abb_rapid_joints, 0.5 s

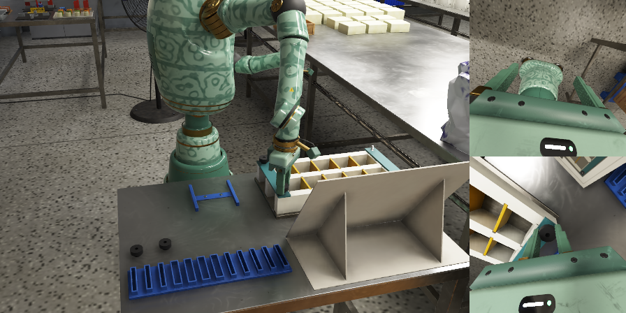R joints -48 121 -58 84 35 40 -83, 122 -694 893, 0 0 -100, -65 -76 0, 29. L joints 28 -6 -38 87 63 -139 94, 411 14 836, 0 0 -100, 0 -100 0, 110. Torso joints 376. Base. Camera -263 -1676 1545, 22 86 -47, 97 -24 1
T_ROB_R: MoveAbsJ [-47.7,120.7,-58.0,84.3,35.5,39.8,-82.8], vmax, fine, tool0;
T_ROB_R: g_MoveTo 28.7;
T_ROB_L: MoveAbsJ [28.0,-5.7,-38.0,87.1,63.4,-139.1,93.9], vmax, fine, tool0;
T_ROB_L: g_MoveTo 110.0;
Set_torso [376.4];
Set_base [0.0,0.0,0.0];

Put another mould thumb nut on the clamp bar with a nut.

T_ROB_R: MoveAbsJ [-49.6,120.8,-57.0,84.1,37.4,40.0,-25.4], vmax, fine, tool0;
T_ROB_R: g_MoveTo 0.5;
T_ROB_L: MoveAbsJ [28.1,-5.8,-38.1,87.0,63.4,-139.1,94.0], vmax, fine, tool0;
Set_base [-0.1,0.0,0.0];
